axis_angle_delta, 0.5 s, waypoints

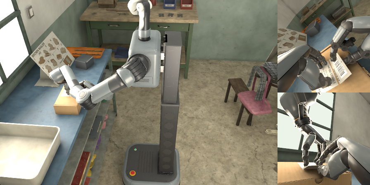R 518 -46 937, 89 2 -46, 41 -52 75, 5, tips 17 31 123, 25 60 125, 6 44 74, -13 40 66. L 576 -42 930, 1 0 -100, -7 100 0, 35, tips 17 -21 124, 26 -72 125, 6 -72 124, -15 -73 121. Base. Camera -43 1313 1981, 8 -79 -61, -100 -8 -2

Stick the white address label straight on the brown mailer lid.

right position: -0.7 0.0 0.2; rotation: 0.07 -1.00 0.00 2.7; gripper: 0.6; thumb: 0.0 -0.2 0.0; index: -0.1 0.0 0.0; middle: 0.0 0.0 0.0; ring: 0.0 0.0 0.0
left position: 0.0 0.1 -0.7; rotation: 0.76 0.65 0.00 0.5; gripper: 3.4; thumb: 0.0 -0.3 0.0; index: 0.0 -0.2 0.0; middle: 0.0 -0.6 0.2; ring: 0.0 0.0 0.0
base: 0.0 0.0 0.0
